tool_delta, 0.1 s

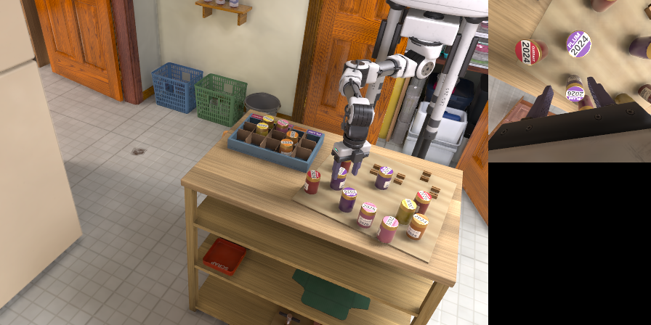R 382 813 1038, 0 100 1, 94 0 35, 66. Base. Camera 1783, 4 60 80, 100 -6 0

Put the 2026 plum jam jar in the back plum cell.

R463503505500500500500 B500500500
